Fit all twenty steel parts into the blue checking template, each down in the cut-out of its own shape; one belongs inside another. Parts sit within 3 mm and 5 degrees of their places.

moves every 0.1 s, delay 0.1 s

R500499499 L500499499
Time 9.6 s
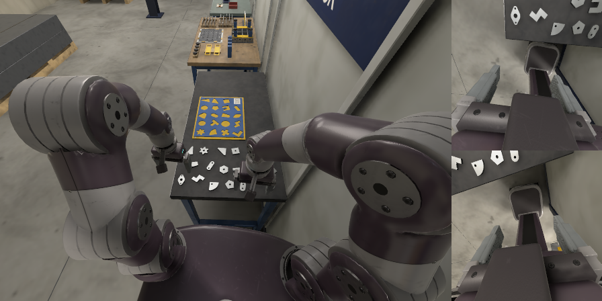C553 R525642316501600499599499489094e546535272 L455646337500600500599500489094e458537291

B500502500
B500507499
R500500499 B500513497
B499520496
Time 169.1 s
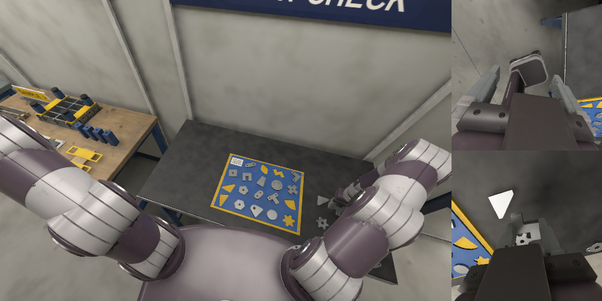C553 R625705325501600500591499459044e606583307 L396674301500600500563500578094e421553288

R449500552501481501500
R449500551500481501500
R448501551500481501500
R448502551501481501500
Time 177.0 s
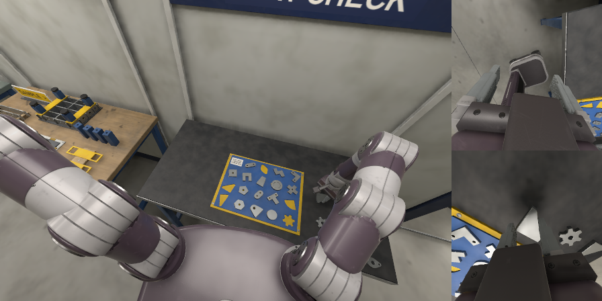C553 R614708338501600500556500417042e599588315 L396674301500600500563500578094e420553289

R433492507499452500500
R429495507499449501500
R428496507500449501500
R428497507500449501500
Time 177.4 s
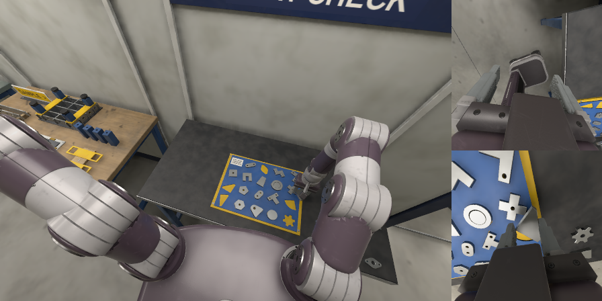C553 R587705341501600500596499472042e582581322 L396674301500600500563500578094e421553288

R429498507500448501500
R429499507500448501500
R429500507500448500500
R428501508500448500500
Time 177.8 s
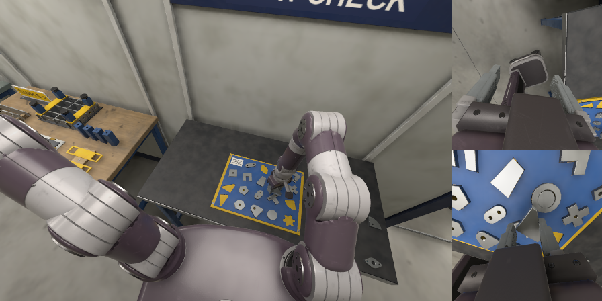C553 R558705344500600500589500545042e560580326 L396674301500600500563500578094e421553288

R428501508500448501500
R428502507500448501500
R430503506500449501500
R434503506500452501500
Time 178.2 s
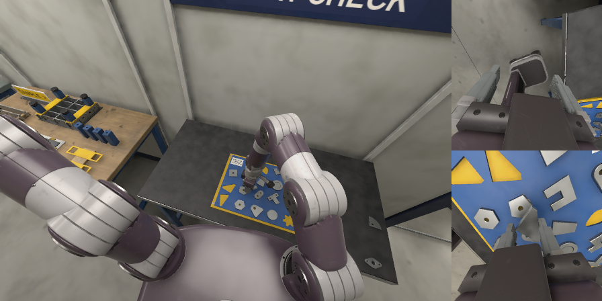C553 R528706347501600500533500594042e537582325 L396674301500600500563500578094e421553288

R441503506500457501500
R459502504500470501500
R478501502500483501500
R491499501
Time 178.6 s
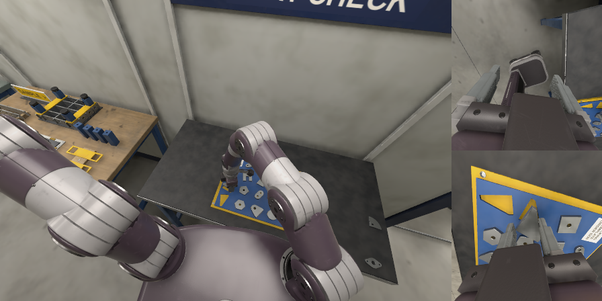C553 R507707349501600499481501598042e522587322 L397674301500600500563500578094e422553288

R498499499
hold
hold
R504505500
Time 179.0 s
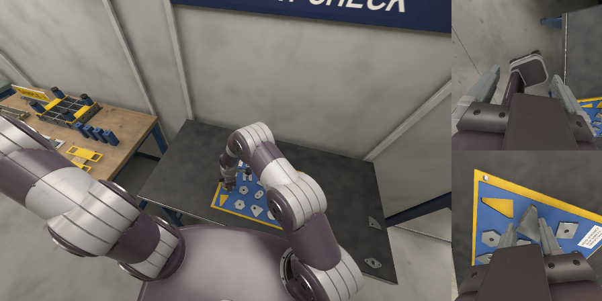C553 R505707349500600500478500598042e520587322 L396674301500600500563500578094e421553288

R507511501
R507514500
R504512499
R502508499
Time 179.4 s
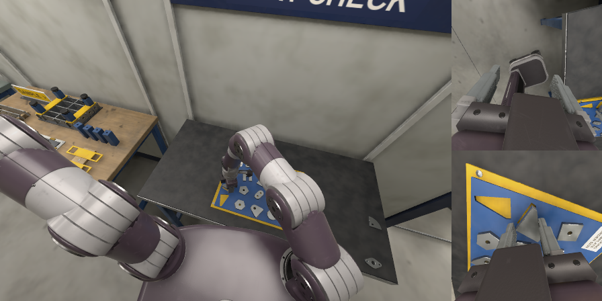C553 R507712349500600499478501598042e521591323 L396674301500600500563500578094e421553288

R501505499
R501503499
R501503499
R501502499
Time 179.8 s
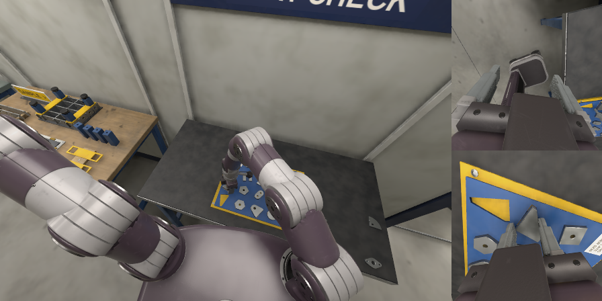C553 R507715350500600500478500598042e521594324 L396674301500600500563500578094e422553288

R501501499
hold
hold
R501499499500500500510
hold
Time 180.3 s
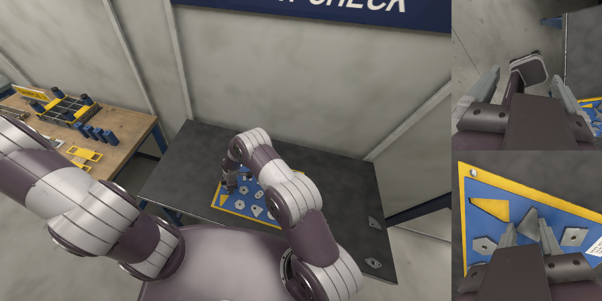C553 R507716350500600499478500598042e520595324 L396674301500600500563500578094e421553288

hold
hold
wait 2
R500496499
R501491499
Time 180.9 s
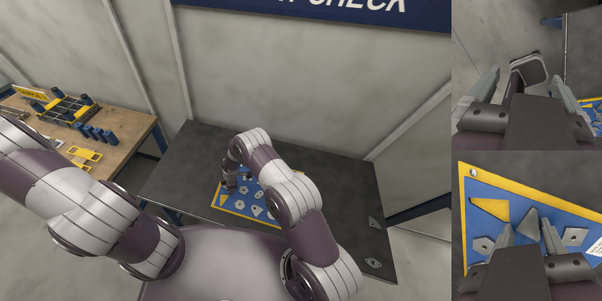C553 R507715350500600499478501598052e520595324 L396674301500600500563500578094e421553288

R503486498501501500500
R508483495500504500500
R521483488500514500500
R536486480500525500500
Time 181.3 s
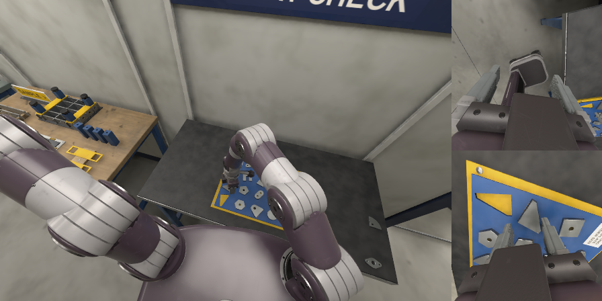C553 R510710349500600500483500598052e522590323 L396674301500600500563500578094e422553288

R548491473500533500500
R556496468499538500500
R560498466499541500500e537489507 Le500500500
R561498466500542500500
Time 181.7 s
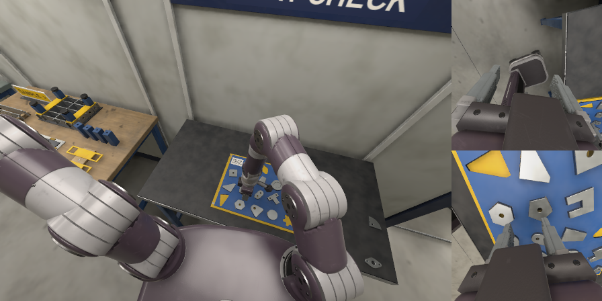C553 R530707338499600500532500595052e533582323 L396674301500600500563500578094e421553288

R561498465500542500500
R561499464499542500500
R560499465499542500500
R561500466500542499500
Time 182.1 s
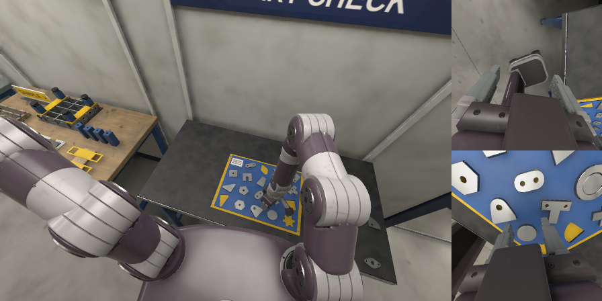C553 R555707324499600500581501559052e553580324 L396675301500600500563500578094e421554288

R561500465500542499500
R561500465500542499500
R560501465499542499500
R560501466499542499500
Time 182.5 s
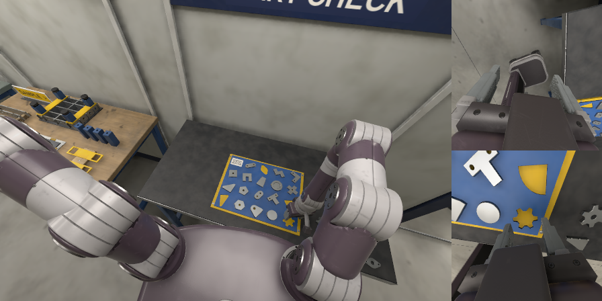C553 R580707310499600501600501502052e580580317 L396675301500600500563500578094e421554288

R560501466499542499500
R560502466499542499500
R560502466499542499500
R560502466500542499500
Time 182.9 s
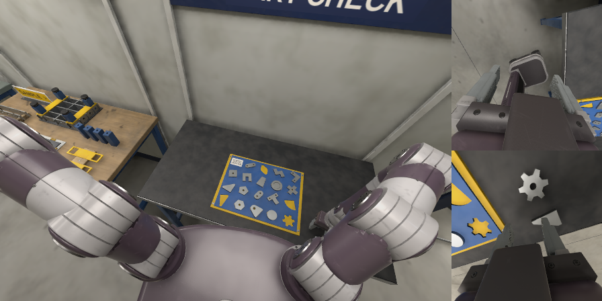C553 R605707297499600500583501444052e605580300 L396675301500600500563500578094e421554289

R560503466500542499500
R560503467500542499500
R560503467500542499500
R559503467500541500500
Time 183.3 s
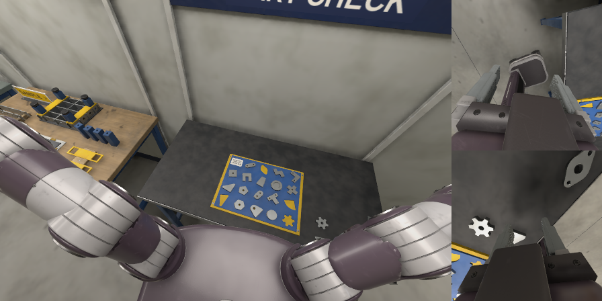C553 R630709284500600500536500407052e618582282 L396675302500600500563500578094e420554289

R556503467500539500500
R550503471499535499500
R534502480499524499500
R519501489500513499500
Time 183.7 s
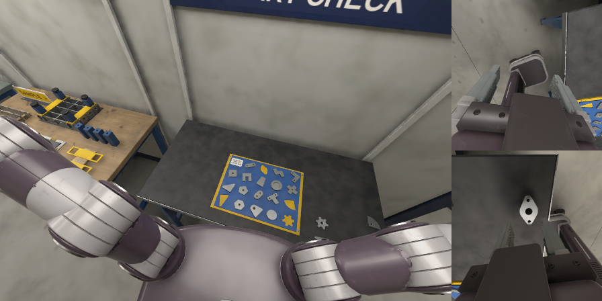C553 R652710272499600500484500401052e625588269 L396675302500600500563500578094e420554289

R508500496500506499500
hold
hold
hold
